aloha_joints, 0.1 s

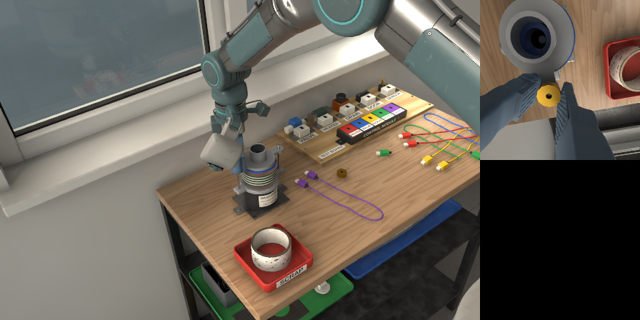R joints -4 57 73 0 50 -57, 703 43 148, -1 0 -100, -87 50 1, 25. Torso joints 258. Camera 25 460 783, 67 -42 -61, -58 -81 -8
[-0.064, 0.996, 1.278, -0.002, 0.875, -0.986, 0.28, 0.258]

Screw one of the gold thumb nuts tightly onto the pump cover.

[-0.070, 1.002, 1.266, 0.003, 0.869, -0.471, 0.00, 0.258]
